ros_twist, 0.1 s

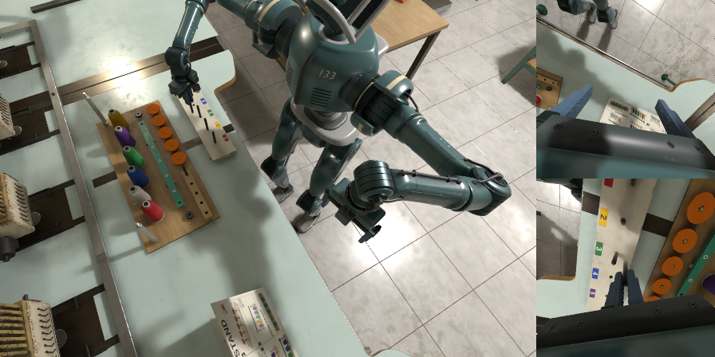R 329 -401 136, 0 0 -100, 97 26 1, 8. L 362 359 386, 0 0 -100, 0 100 0, 110. Base. Camera 673 399 1068, -33 -32 -89, -74 68 3

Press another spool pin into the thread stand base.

right_twist: {linear: {x: -0.083, y: -0.134, z: -0.028}, angular: {x: 0.00, y: 0.00, z: 0.00}}
right_gripper: {position: 0.000}
left_twist: {linear: {x: 0.000, y: 0.000, z: 0.000}, angular: {x: 0.00, y: 0.00, z: 0.00}}
left_gripper: {position: 0.110}
cmd_vel: {linear: {x: 0.000, y: 0.000}, angular: {z: 0.00}}
